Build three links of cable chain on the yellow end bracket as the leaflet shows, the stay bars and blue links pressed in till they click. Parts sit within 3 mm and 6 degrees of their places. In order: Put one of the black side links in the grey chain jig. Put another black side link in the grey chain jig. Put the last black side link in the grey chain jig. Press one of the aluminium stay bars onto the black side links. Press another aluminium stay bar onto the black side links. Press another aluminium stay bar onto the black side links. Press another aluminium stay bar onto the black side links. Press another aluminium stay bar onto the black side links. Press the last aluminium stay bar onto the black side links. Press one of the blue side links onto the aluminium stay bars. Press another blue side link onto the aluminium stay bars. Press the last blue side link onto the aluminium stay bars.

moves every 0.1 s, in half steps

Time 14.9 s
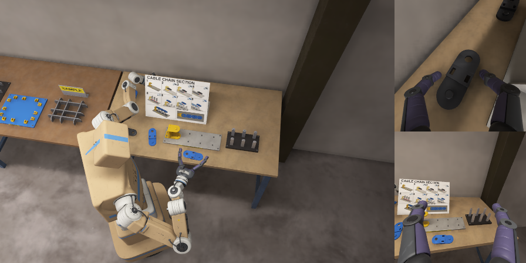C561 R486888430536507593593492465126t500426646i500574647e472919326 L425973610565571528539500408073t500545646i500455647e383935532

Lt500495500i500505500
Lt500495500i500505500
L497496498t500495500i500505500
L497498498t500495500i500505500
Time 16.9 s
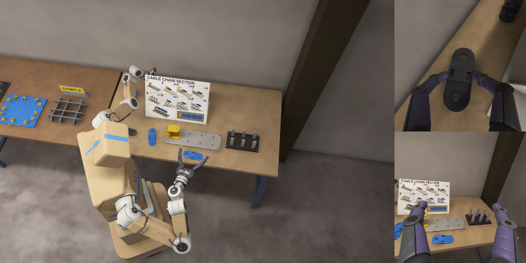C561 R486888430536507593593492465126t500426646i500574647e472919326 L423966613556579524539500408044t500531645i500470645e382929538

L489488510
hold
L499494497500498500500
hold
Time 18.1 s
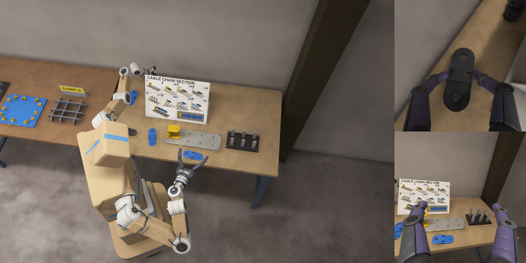C561 R486888430535507593593492465126t500426646i500574647e472919326 L422965615555580524540500408044t500530645i500470645e371922545

Le464468520
Le471468517
Le475468515
Le477470514
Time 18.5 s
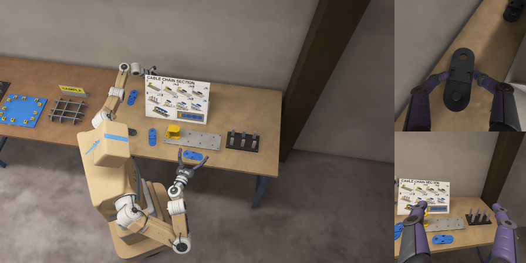C561 R486888430536507593593492465126t500426646i500574647e472919326 L422965615555580524540500408044t500531645i500470645e364916548

Le481472512
hold
hold
hold
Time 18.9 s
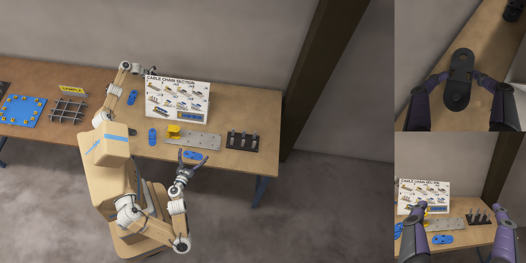C561 R486888430536507593593492465126t500426646i500574647e472919326 L422965615555580524540500408044t500530645i500470645e361913550

L483488490500502500500
L465478484500504500500
L447468480501512498500
L432464477501520498500e445468506
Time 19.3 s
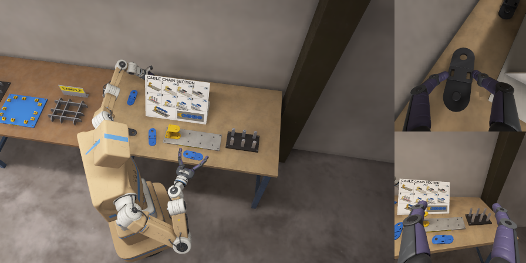C561 R486888430535507593593492465126t500426646i500574647e472919326 L415962613556580522536500407044t500530645i500470645e355912550

L422460474500528500500e439442508
L414454469500536500500e441422509
L419456465498538499500e455414508
L427460465498538499500e471410506
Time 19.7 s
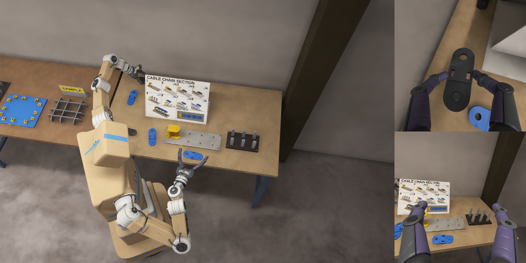C561 R486888430535507593593492465126t500426646i500574647e472919326 L399954608560579508513500401044t500530645i500470645e343898552

L429460466499538497500
L430462462499538497500
L437464453498540499500e493436496
L448466450498540499500
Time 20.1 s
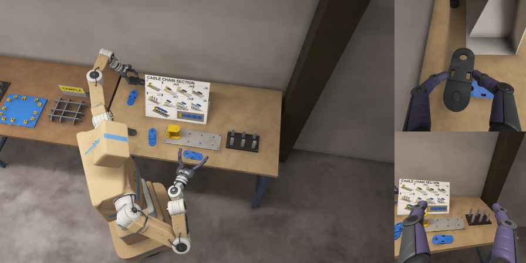C561 R486888430536507593593492465126t500426646i500574647e471919326 L384946600561579491485500401044t500530645i500470645e340881551

L452472445498540499500
L454478444498538499500
L451484442498538499500
L448490443498538499500
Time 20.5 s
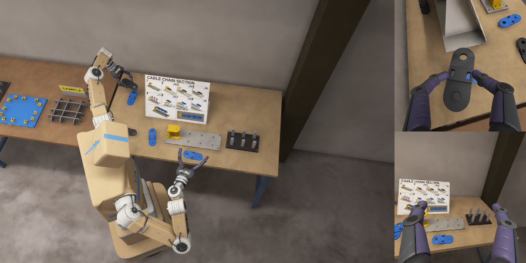C561 R486888430536507593593492465126t500426646i500574647e472919326 L374942589557578474458500409044t500530645i500470645e341874550

L444498442498540496500
L440504445497540498500
L435508445498540499500
L434506443498540499500
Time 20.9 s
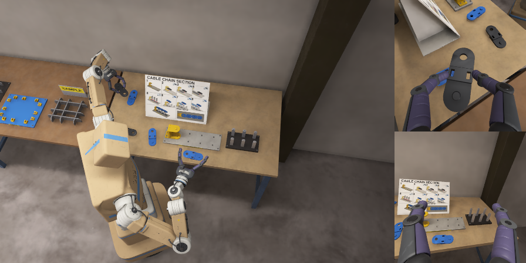C561 R486888430536507593593492465126t500426646i500574647e472919326 L362943580549577460437500422044t500530645i500470645e341870549

L430502441498536499500
L429500440498534499500
L435500445498528499500
L445500452497520501500
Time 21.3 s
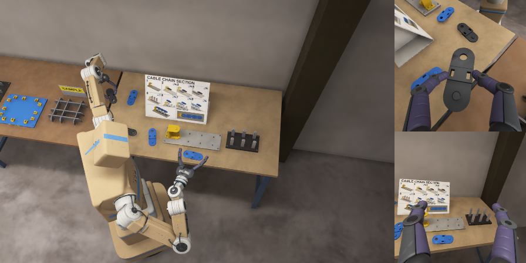C561 R486888430535507593593492465126t500426646i500574647e472919326 L346944566538576448419501442044t500530645i500470645e339867548

L456500461499512502500
L470500472
L483500482
hold
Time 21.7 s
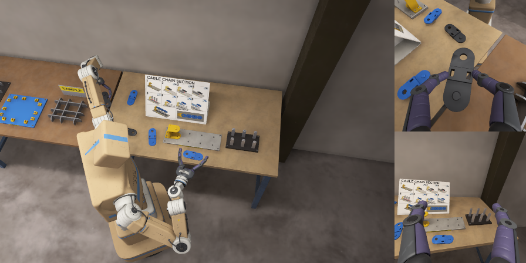C561 R486888430536507593593492465126t500426646i500574647e472919326 L338944561535576446416500446044t500530645i500470645e336865546

L499498497499502502500
hold
hold
hold
hold
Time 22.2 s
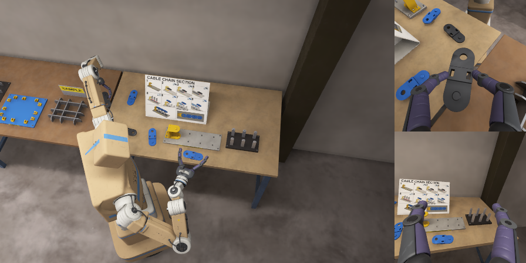C561 R486888430536507593593492465126t500426646i500574647e472919326 L338944561534576445415499447044t500530645i500470645e337865547

hold
L499498497
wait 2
L499496497501500498500
hold
R498494496 L499494497
